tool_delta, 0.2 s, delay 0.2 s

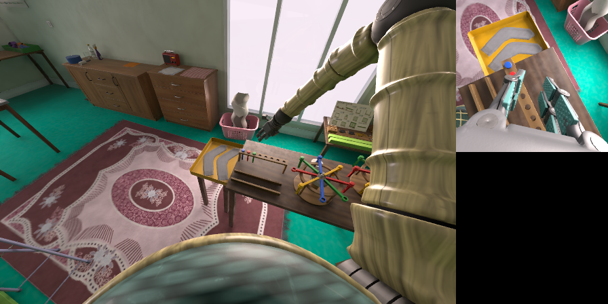R 217 630 744, -27 89 36, 88 7 47, 38. Base. Head -8 46. Camera 871, 0 72 69, 100 0 0

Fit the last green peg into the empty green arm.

R490470528507475455500 B500500500 E501500
